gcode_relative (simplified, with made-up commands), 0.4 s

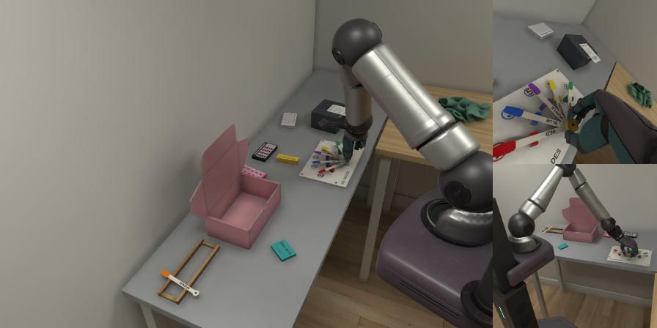R 506 -293 45, 0 0 -100, 54 -84 0, 17, tips 16 30 124, 25 61 125, 6 62 125, -9 40 63, -21 39 57. Base. Camera -85 689 840, 60 -53 -59, -69 -72 -5

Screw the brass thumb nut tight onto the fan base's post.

G91 G1 X0.2 Y1.9 Z0.0 A-0.1 B0.2 C-41.3 S1.0
M100 (thumb) 0.1 1.1 -0.5
M100 (index) -0.3 -1.1 -0.8
M100 (ring) 0.1 0.2 -4.3
M100 (little) 0.1 0.4 -2.7
